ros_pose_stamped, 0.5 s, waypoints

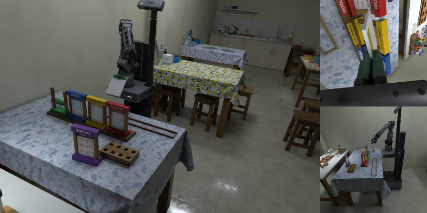R 376 162 353, 66 1 -75, 75 1 66, 3. Base. Camera 1617 1017 839, -83 -36 -42, -43 90 8
pose: {position: {x: 0.3756, y: 0.1619, z: 0.3525}, orientation: {x: 0.659, y: 0.665, z: 0.250, w: 0.248}}
gripper: {position: 0.0031}
base: {forward: 0.0000, left: 0.0000, turn_left: 0.000}

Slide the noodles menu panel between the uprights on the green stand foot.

pose: {position: {x: 0.4552, y: -0.0159, z: 0.3935}, orientation: {x: 0.687, y: 0.696, z: 0.144, w: 0.148}}
gripper: {position: 0.0000}
